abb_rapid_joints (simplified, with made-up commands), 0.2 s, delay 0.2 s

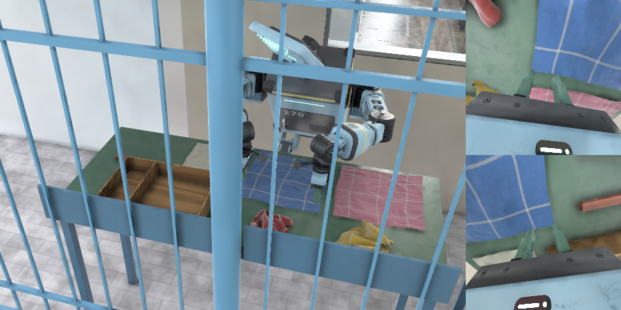R joints 133 13 -86 52 92 -100 -49, 666 -128 60, 0 0 -100, 100 -3 0, 36. L joints 135 17 -91 55 97 -97 -51, 666 154 57, 0 0 -100, -100 0 0, 36. Torso joints 274. Base. Camera 2024 281 1170, -78 -25 -58, -31 95 0
T_ROB_R: MoveAbsJ [132.9,12.9,-85.6,52.0,92.1,-99.7,-48.8], v10, fine, tool0;
T_ROB_R: g_MoveTo 36.0;
T_ROB_L: MoveAbsJ [135.0,16.9,-91.2,55.0,96.9,-96.6,-51.4], v10, fine, tool0;
T_ROB_L: g_MoveTo 36.0;
Set_torso [274.5];
Set_base [0.0,0.0,0.0];

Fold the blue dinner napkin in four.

T_ROB_R: MoveAbsJ [132.4,13.2,-85.5,52.6,91.6,-98.9,-49.4], v20, fine, tool0;
T_ROB_L: MoveAbsJ [134.5,16.8,-91.1,54.7,96.7,-96.4,-52.6], v10, fine, tool0;
